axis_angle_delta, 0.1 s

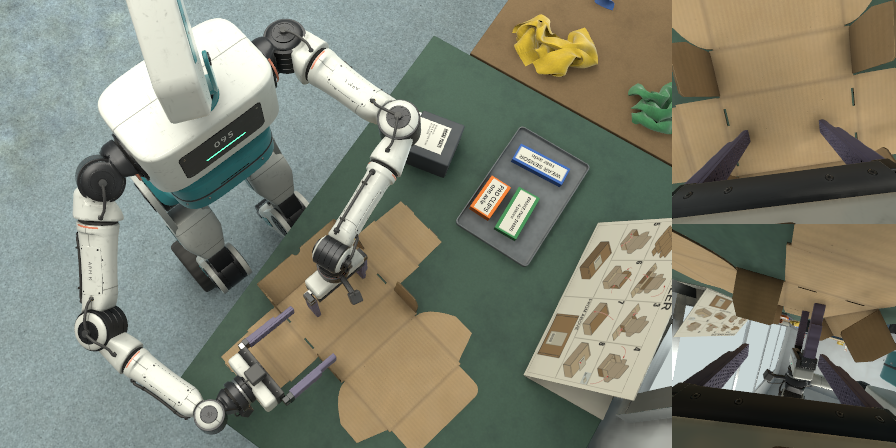R 537 -106 921, -1 99 -10, -99 -2 -12, 128. L 484 19 816, 7 0 -100, 1 -100 0, 128. Base. Camera 773 -208 2346, -26 20 -94, 64 77 -1

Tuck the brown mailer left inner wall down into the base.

right position: 2.3 0.1 0.3; rotation: -0.30 0.95 -0.14 10.9
left position: -0.1 0.1 -1.3; rotation: -0.16 0.62 -0.77 0.3; gripper: 12.8
base: 0.0 0.0 0.0
